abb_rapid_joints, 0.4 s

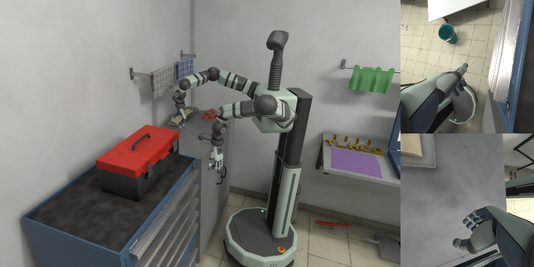R joints 111 29 59 71 71 -26 127, 591 -242 1011, 63 12 -76, -77 -2 -64, 36, tips 12 15 104, 18 64 105, 3 64 105, -10 64 102. L joints 132 45 42 119 60 -14 98, 448 236 1006, 37 -52 -77, 37 -68 64, 0, tips 54 -81 67, 20 -68 88, 4 -71 93, -11 -66 88. Torso joints 797. Base. Camera 668 1390 1734, -13 -89 -44, -99 14 2
T_ROB_R: MoveAbsJ [110.9,28.8,58.9,70.8,70.5,-25.9,127.1], vmax, fine, tool0;
T_ROB_R: g_MoveTo 35.9;
T_ROB_R: Set_thumb [12.4,15.1,104.3];
T_ROB_R: Set_index [17.9,63.6,105.0];
T_ROB_R: Set_middle [3.3,63.7,105.5];
T_ROB_R: Set_ring [-10.3,64.2,101.9];
T_ROB_L: MoveAbsJ [132.0,44.6,41.8,119.1,59.9,-13.5,98.4], vmax, fine, tool0;
T_ROB_L: g_MoveTo 0.0;
T_ROB_L: Set_thumb [53.8,-80.8,66.7];
T_ROB_L: Set_index [19.6,-67.8,88.0];
T_ROB_L: Set_middle [3.9,-70.8,93.4];
T_ROB_L: Set_ring [-11.1,-66.3,88.5];
Set_torso [796.9];
Set_base [0.0,0.0,0.0];

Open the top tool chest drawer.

T_ROB_R: MoveAbsJ [110.9,28.8,58.9,70.7,70.5,-25.9,127.1], vmax, fine, tool0;
T_ROB_R: g_MoveTo 36.1;
T_ROB_R: Set_thumb [12.5,15.2,104.3];
T_ROB_R: Set_index [17.9,64.0,105.4];
T_ROB_R: Set_middle [3.4,63.4,105.5];
T_ROB_L: MoveAbsJ [131.4,59.0,39.2,123.8,53.2,-3.2,102.3], vmax, fine, tool0;
T_ROB_L: Set_thumb [53.9,-80.8,66.7];
T_ROB_L: Set_index [19.6,-68.3,88.7];
T_ROB_L: Set_middle [3.8,-71.1,93.4];
T_ROB_L: Set_ring [-11.1,-66.2,88.4];
Set_base [0.2,-0.3,0.0];
